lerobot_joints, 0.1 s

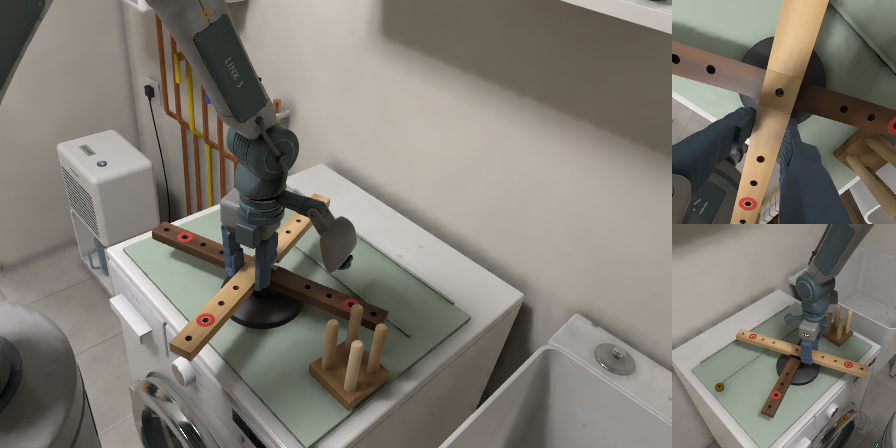R joints 12 29 124 0 27 156, 456 -94 99, 0 0 -100, 21 -98 0, 35. Torso joints 255. Camera -27 -540 716, 67 43 -60, 60 -79 10
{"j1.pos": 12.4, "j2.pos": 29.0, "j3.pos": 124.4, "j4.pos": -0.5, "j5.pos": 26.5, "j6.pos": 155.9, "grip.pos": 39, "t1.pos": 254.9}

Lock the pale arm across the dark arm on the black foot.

{"j1.pos": 12.5, "j2.pos": 29.7, "j3.pos": 124.6, "j4.pos": -0.2, "j5.pos": 25.7, "j6.pos": 155.5, "grip.pos": 0, "t1.pos": 254.9}
